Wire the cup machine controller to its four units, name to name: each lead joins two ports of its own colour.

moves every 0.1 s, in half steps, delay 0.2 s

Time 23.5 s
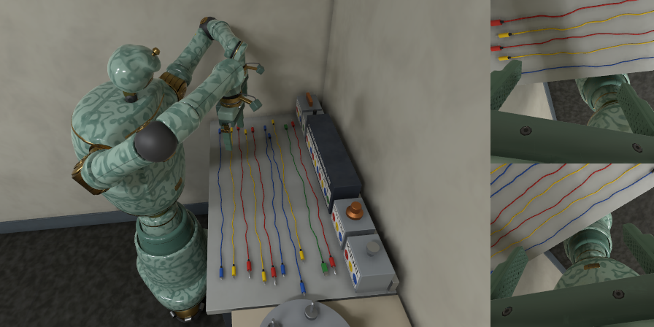C543 R485652448500600500471500404110e446604388 L490666519500600500471500404110e461615586

hold
B501498504
B504493515
R499500499 B509486530
R500500497 L500500497 B513479543
B517473555
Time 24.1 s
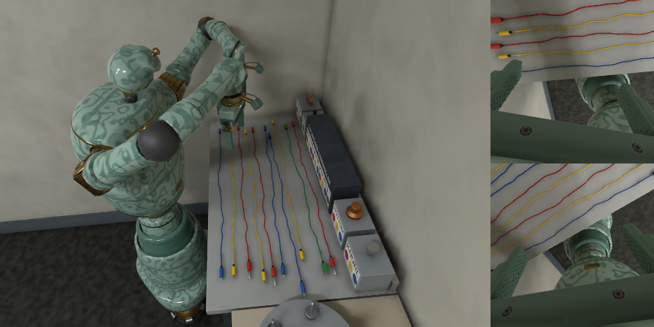C543 R486652449500600500474500403110e448604387 L489666520500600500474500404110e459615586

B520469564
B522466570
L500498500 B522465572
B522466572
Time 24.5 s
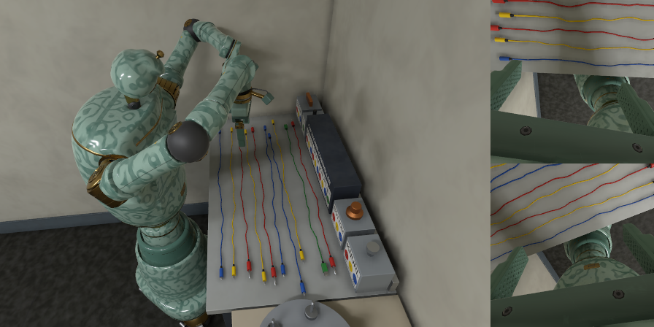C543 R495652454500600500494500400110e471604386 L483666524500600500493500400110e440615582

B521468568
B519471561
B516476551
B512481539
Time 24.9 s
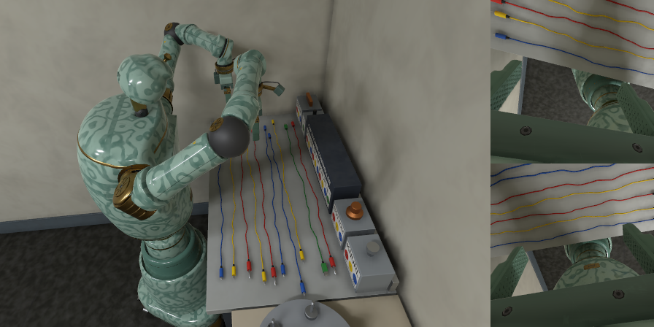C543 R501652459500600500512500401110e488604388 L477666526500600500512500401110e426615577

B507488524
B503495510
hold
hold
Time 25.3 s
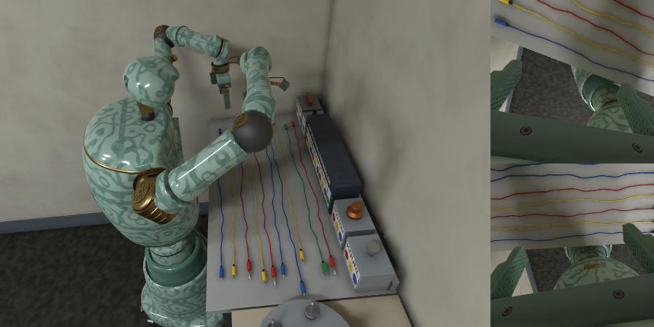C543 R505652463500600500523500403110e500604391 L474666527500600500522500402110e416615571

hold
hold
L499500499
R500510500e503510500 L500510500e506518503
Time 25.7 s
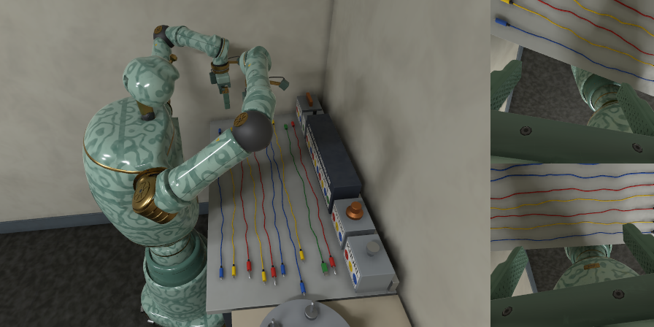C543 R505652463500600500522500403110e501604392 L473666527500600500522500402110e416615571

R501528501e508526500 L501528501e511544509
R503544500e514540500 L503544500e515562513
R503550500e516544499 L503552500e517566515
R500546500e514540500 L500544500e514562512
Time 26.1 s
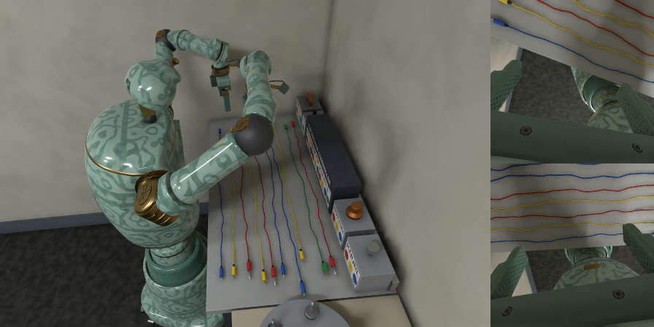C543 R505656463500600500523500403110e502607392 L474670528500600500522500402110e417619572

R497538500e511536500 L497536500e512556510
R496530498e510532499 L496532498e511552509
R497522497e507528499 L497524497e512550507
R496510498e503518500 L496510498e511540506
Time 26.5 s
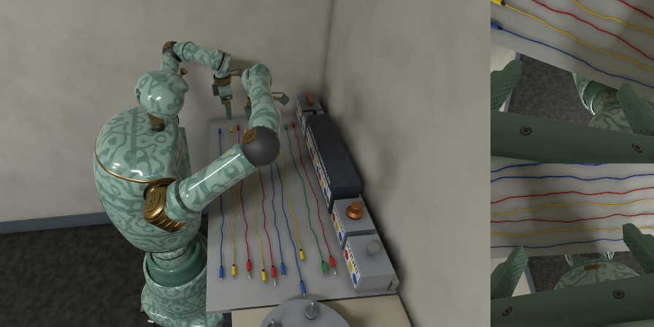C543 R505666464500600500523500403110e505616392 L474680528500600500522500402110e420633575

hold
hold
hold
hold
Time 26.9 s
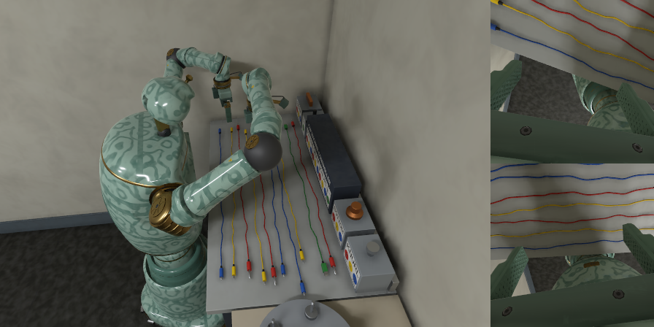C543 R505668463500600500522500403110e506620391 L473682527501600500522500402110e421641576

R513512479500510497460 L517510512501498499460
R527524458499522493460 L536516527502494496460
R540538438500536489460 L555524539504490493460
R548546425500548486460 L569532550506486489487
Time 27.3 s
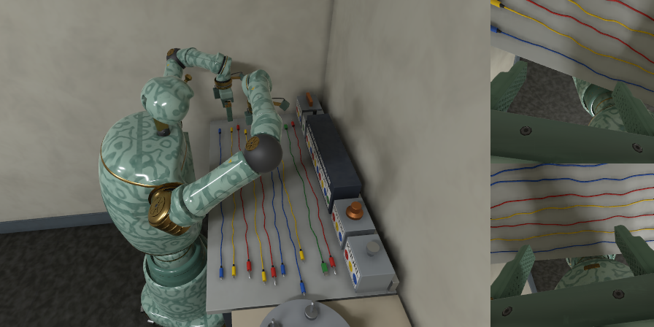C543 R507670459503600500515499401070e507620387 L477684530501600501524500403070e422642577

R549548418499552484467 L576536558506484489500
R549546418498552483500 L577534559506484489500
R549546421498554483500 L577534559507484488500
R549546418498554483500 L577534559508484485500
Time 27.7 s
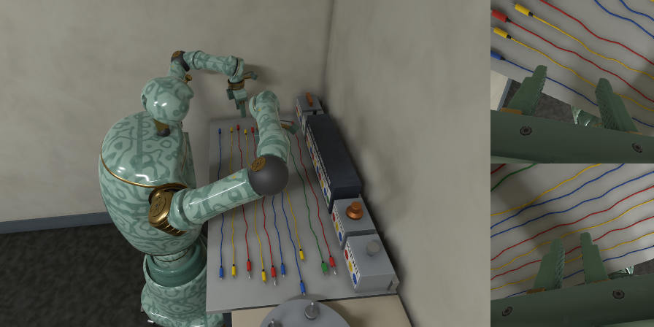C543 R517679445512599498482500402021e508624376 L491690540507600504533502406057e426645577

R549548418498552483500 L579534560506484486500
R549548418498552483500 L579534560507484488500
R549546418498554483500 L577534559507484488500
R548546417498554483500 L577534559508484485500
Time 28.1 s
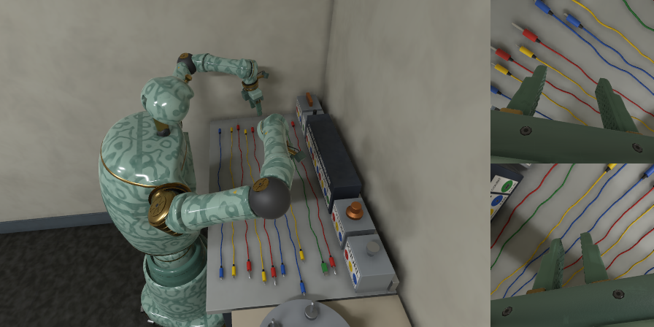C543 R529691425523597489441504419021e508630360 L510699555515598511546503411057e434648576

R546546418498552483500 L577534559508484485500
R546546418498552483500 L579534560506484486500e544506486
R548546417499552482500 L579532560507484488500e549506482
R548546417499554482500 L577534559509482486500
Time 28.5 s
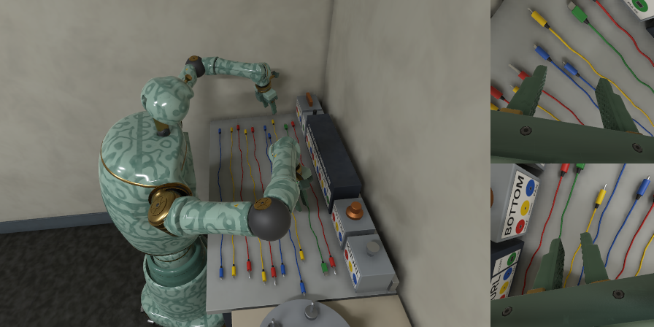C543 R538700409527594479418511444021e507634353 L524706566521596517555502417057e441650575

R546548418498554483500 L575540553506484486500
R546552424498550483500 L571550549506486486500
R546574443499538487500 L560566534505490490500
R545594463500526492500 L546578517503494494500
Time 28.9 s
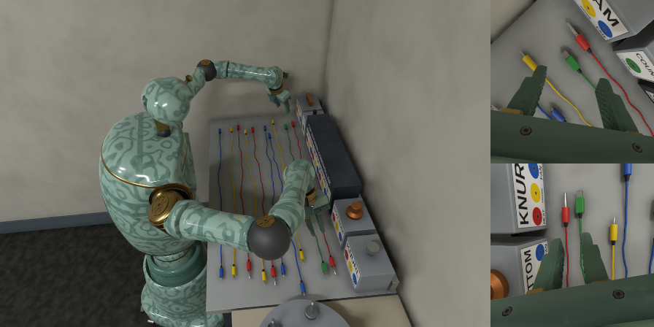C543 R548711392528590467405522480021e506641346 L540715578526594523565501424057e452653570

R539588483499512496500 L534570507
R526566498 L521552502
R511534503 L508526500
R503510503
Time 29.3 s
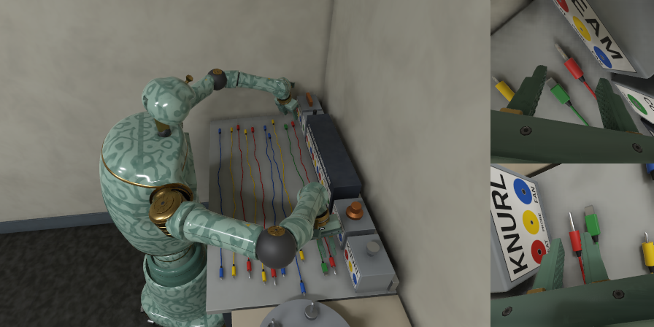C543 R558731385526589462404527496021e511654348 L550731581528592526568500427057e463663564

hold
hold
hold
hold
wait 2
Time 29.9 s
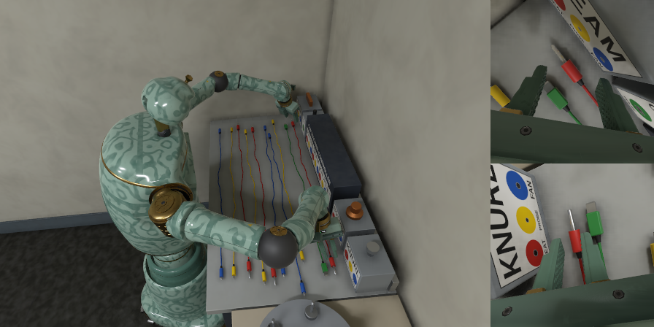C543 R558732385527589462404527496021e511655348 L550732581529592526568500427057e464664564

hold
L500498500499490496463
L500500500497480491500
R500502500 L500502500495468489500
R501504501 L501504501495458486500e504494496
R501504501 L501504501493454484500
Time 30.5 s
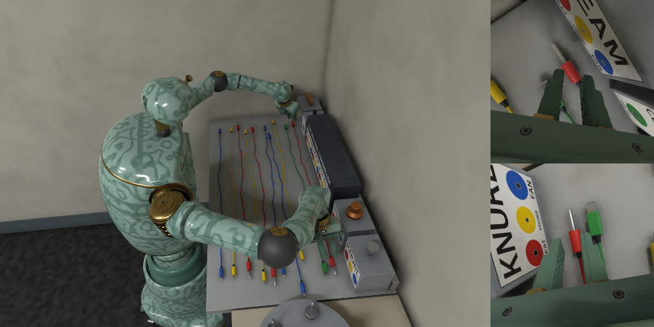C543 R559732385527589462404527496021e511655348 L550733582529591528575496434020e464664564

R501504501 L501504501492454483500
R501504501 L500506500492454483500
R501504501 L499506501495454483500
R503504500 L499504501495454483500
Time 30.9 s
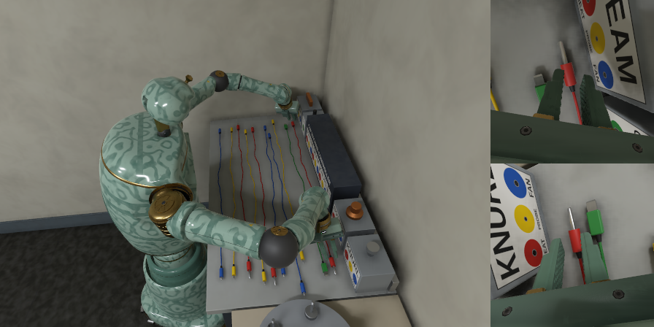C543 R559733385527589462404527496021e511655349 L551734582530589533592483463020e465663563

R503504500 L500504500493456484500
R501502501 L500504500493464487500
L500504500496474490500e507496493
R499500501 L499500501499486496500
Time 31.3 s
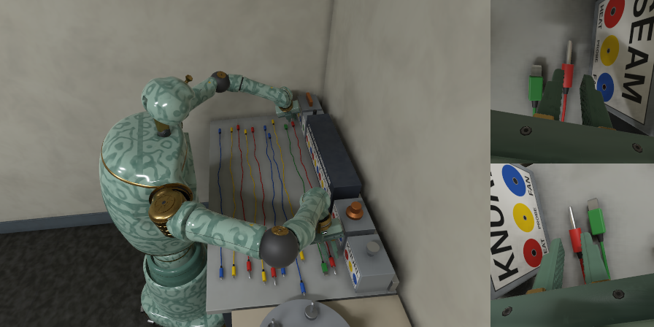C543 R560734385527589462404527496021e512656349 L551735582528588539596471496020e466664562

hold
hold
hold
R501514499 L501516499
R504528499 L504532499
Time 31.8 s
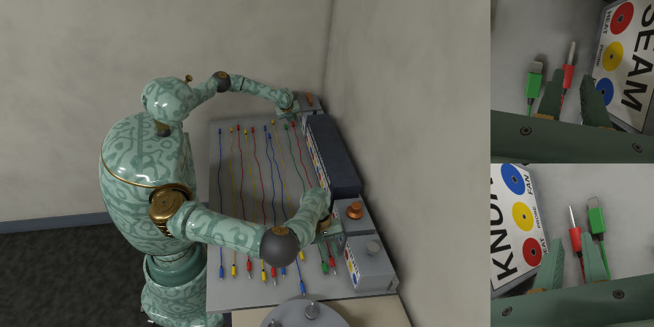C543 R560735386527589462404527496021e512656350 L551735582527587540595468505020e467663561

R503528500 L504532499
R500516500 L500520500
R501506499 L489510500500500514500
R503502500 L479506501499500531500
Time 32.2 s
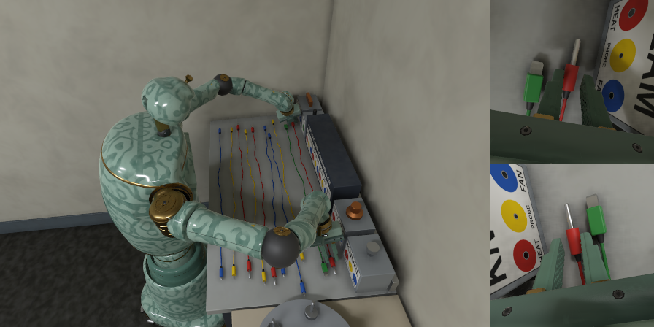C543 R561740386527589462404527496021e513659351 L552741582527587540595468505020e469667560

R503506500 L475506499499500540500
R501508499 L473506498499500537500
R493506498500500511500 L482502498499500523500
R483506499499500525500 L493500498500500508500
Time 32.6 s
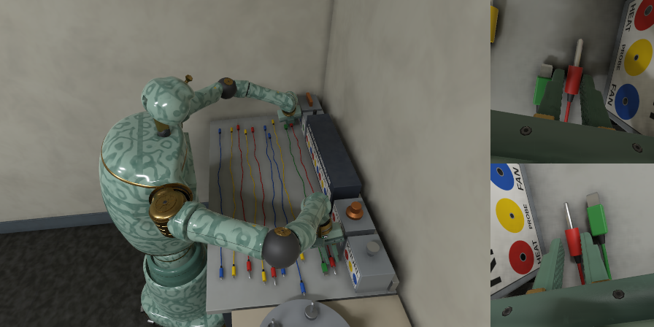C543 R561741386527589462404527496021e513660351 L548743582510591540599486505020e474669554

R476508498499500534500
R475506499498500532500
R482504498498500521500
hold
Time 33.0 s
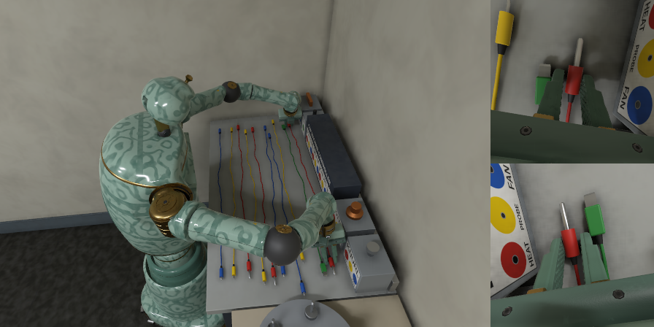C543 R559742386513591462401513496020e514660353 L546743582501592539600497505020e477670551

hold
hold
R496502498500502500480 L499498501500500500480
hold
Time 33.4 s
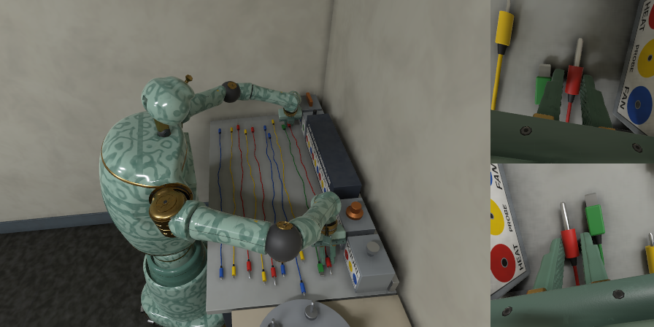C543 R557742386505592461400504495020e515660355 L546743582501592539600497505020e477670551

hold
hold
hold
hold
R498480507500492500500 L497478491500508500500
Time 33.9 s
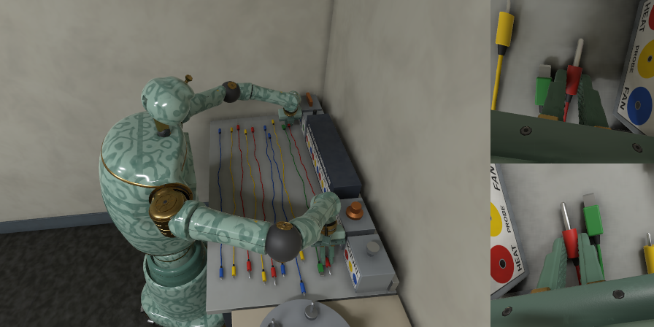C543 R557742386505592461400503496015e515660355 L546743582501592539600497505015e477670551

R497458514500480500500 L495456483500518500500
R497444520500464500500 L495442477500532500500
R496446523499452501500 L497444473500546500500e463454537
R499452528499446501500 L500452467501554501500
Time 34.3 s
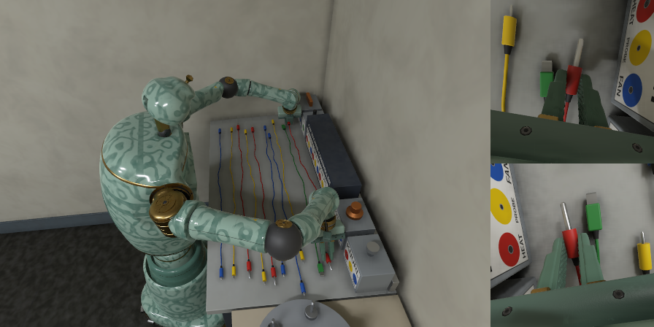C543 R556736388509592462401504486015e514657355 L546737580505592539600497495015e474667554

R497460535499446501500 L500462459500554503500
R494472544499446501500 L500474448500554503500
R490482551499446501500 L499484441500554500500
R487490556500446500500 L496492438500554500500
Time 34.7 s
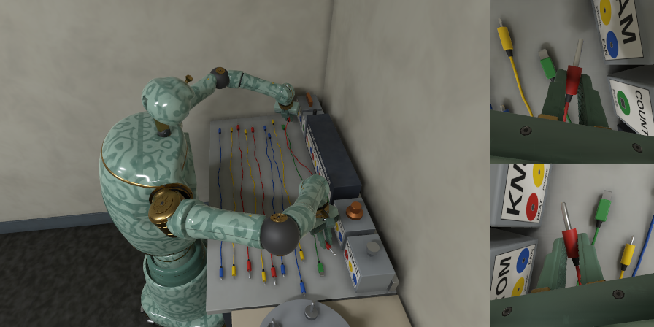C543 R556727394523592467415503448015e513650353 L546727572519592535590498457015e466659562

R485494560500446500500 L494496435500554500500
R485494560500444500500 L491496432501554501500
R484496562499444501500 L491496432501554501500
R484500559499446501500 L492500433500554503500e491500505
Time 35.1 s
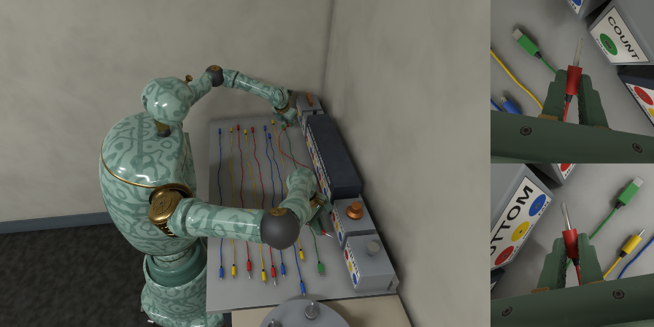C543 R553725407534591478443502418015e513647356 L545726558532591526566498424015e461658566

R488504555499446501500 L495504436499554501500e491502505
R496512548501446501500 L502510443500556500500
R503522538501448501500 L508522456501552501500
R515534525500462500500 L518534472500536500500
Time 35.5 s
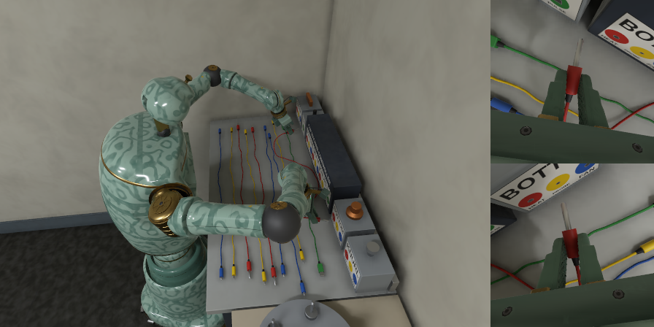C543 R551726419540591492481500402015e514646359 L544726544538592512530500405015e459659567

R521540513500480500500 L523540487500520500500
R514528506500492500500 L516528496
hold
R499498499
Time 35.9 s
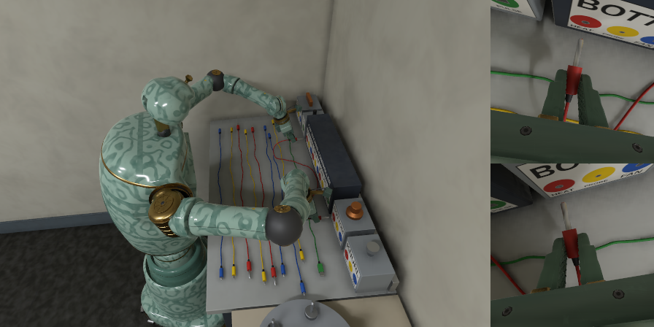C543 R554733424540592502505500400015e515651360 L548734539539592503507500400015e461664566

hold
L500500500
hold
R504498499 L506498500
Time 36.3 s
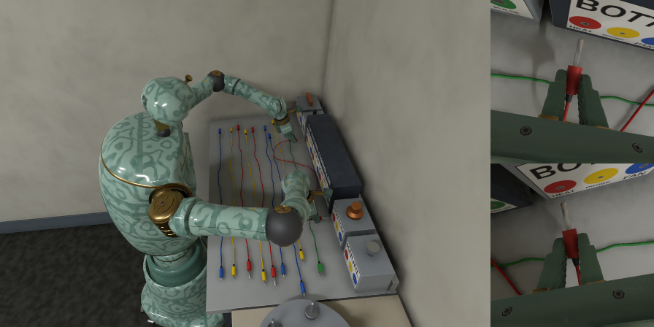C543 R554733424540592502505500400015e516652360 L548734539539592503507500400015e462664565

R516496499 L516496502500502500500
R521496499 L521496502
R520498501 L520498501
R518498502 L520498501
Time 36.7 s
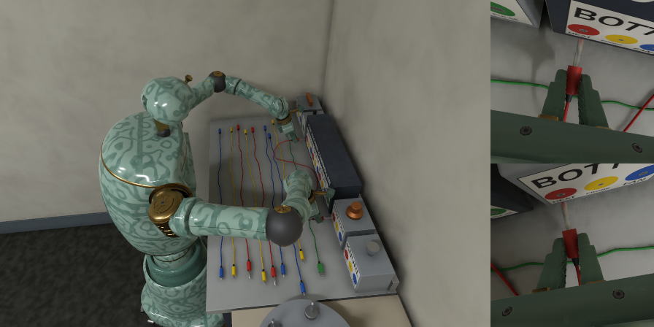C543 R557733424540592502505500400015e516652361 L550734539539592503506500400015e463665564

R523498501 L524498502
R531500501 L530500502
R531500501 L530498502
R532500502 L534498504
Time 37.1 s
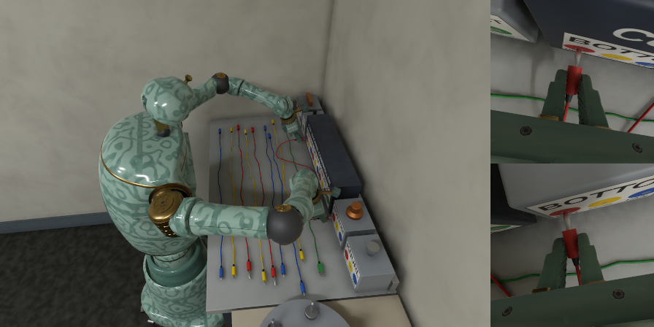C543 R562733425540592502505500400015e516653362 L556734539539592502506500400015e468666561

R538500503 L539498504
R535500503 L539500504
L527500502
R518500502 L518500502
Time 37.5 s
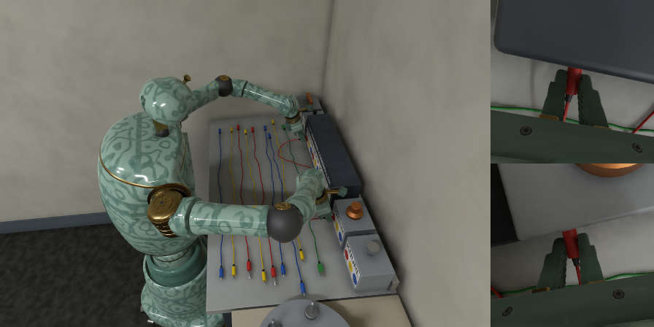C543 R565733425538592502505500400015e517654364 L559734539537593502505500400015e471667557

R508500500 L507500502
R503500500 L501500501
hold
R504500499500500497500
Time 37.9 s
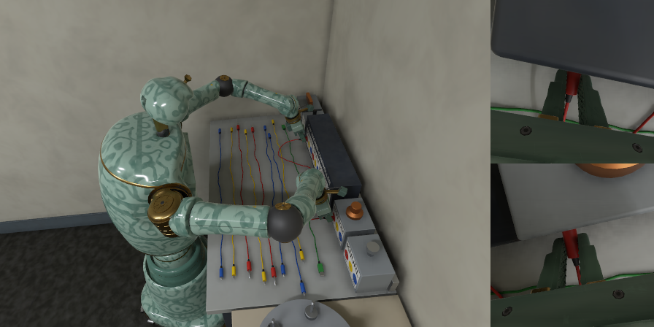C543 R565733425539592502505500400015e517653364 L559734539538593502506500400015e471667557

hold
hold
R500500500500500500500 L500500500500500500500
hold
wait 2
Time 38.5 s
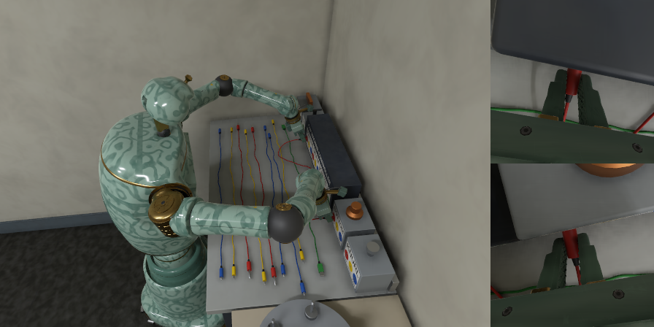C543 R565733425539592502506500400015e517653363 L559734539538592502506500400015e470666558

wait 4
R500498500500500500511 L500498500500500500511
hold
hold
R497500500
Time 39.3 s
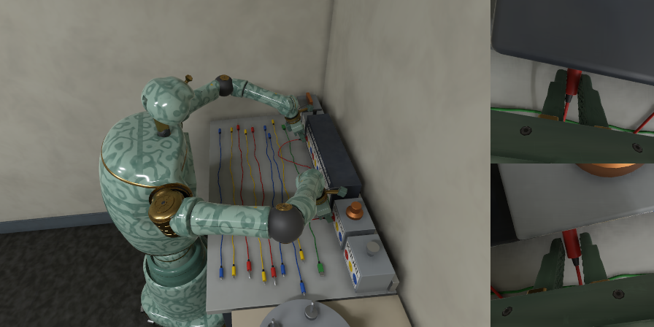C543 R566733425539592502506500400026e517653363 L559734539538592502506500400025e470666558

R496494498 L496494498
R490476495500504497500 L489476502500494497500
R485458492500512497500 L481458506500486497500
R481456485500528500500 L477456513500470497500
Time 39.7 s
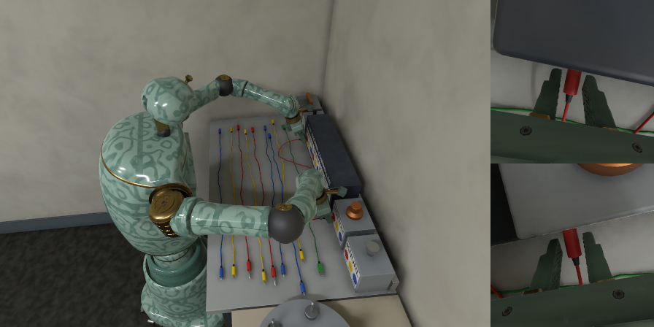C543 R565732425539592502506500400026e517653363 L559734539538592502506500400026e470666558

R480464475500542500500 L478466521500456500500
R483476464500548500500 L481478529500450500500
R486484456500550500500 L481484535500448500500
R486492450500550500500 L480490543500446500500
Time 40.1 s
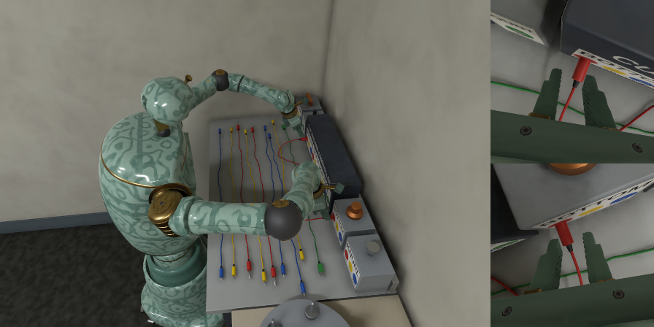C543 R562724422540592495486500401026e515647362 L555725542538592510526500404026e467661561

R486496447499550501500 L480494546499448501500
R488500443499550501500 L480500549499448501500e506486495
R488500443500550500500 L481500550500448500500
R486500442500550500500 L480500549501448501500
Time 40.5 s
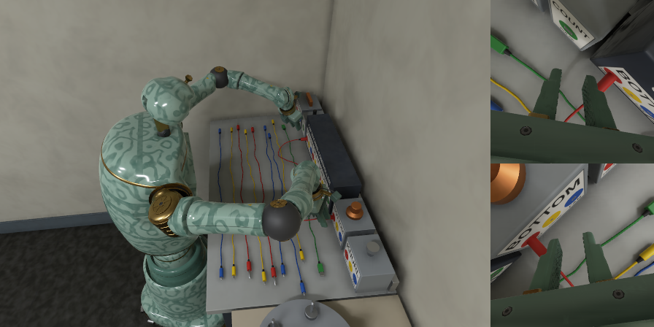C543 R558722410534592479447500415026e514645359 L550723552530592525565499424026e467657561

R485500443500548500500 L479500547501448501500
R486502444500548500500 L480502549500448500500
R486506447500550500500 L480506546500448500500
R486512450500550500500 L479512542500448500500
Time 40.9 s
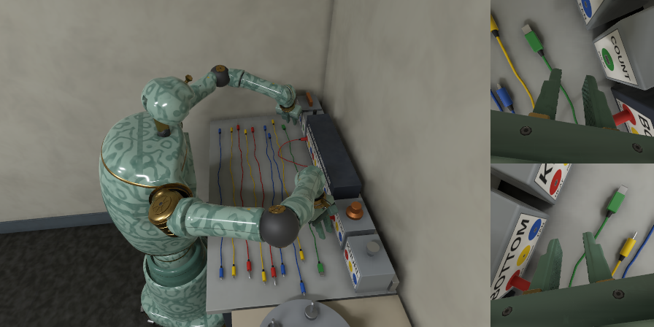C543 R556723397524592469420501440026e512646354 L546724563517592535589500455026e468656560

R486518453499548501500 L480518538500448500500
R486526459499548501500 L482524533500448500500
R486532464500546500500 L482530528501452501500
R485536470500536500500 L485534525501462501500
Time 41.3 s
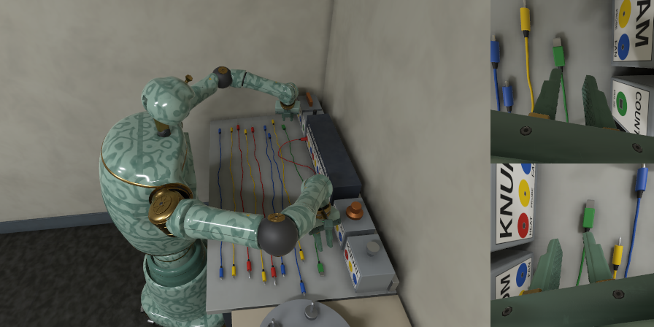C543 R553725388512592463405500469026e511648351 L543726571505592538599500488026e470657558

R488534476500524500500 L488532519501476499500
R493520487 L491518511501490499500
L496506504
L499500499500500500500
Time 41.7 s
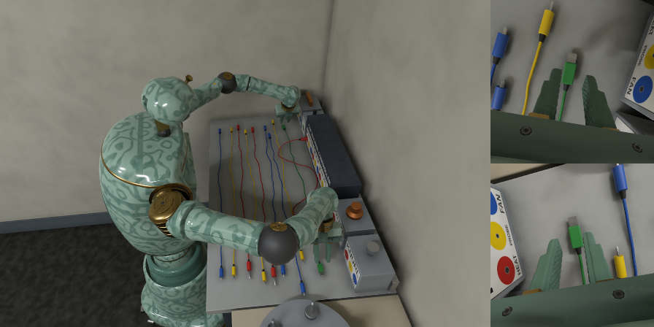C543 R550733381501592461400500497026e511653349 L540734577493592538599500517026e474662555

hold
R500504500 L500504500
R499524501 L500524500500502500500
R497542503500498500500 L499542499
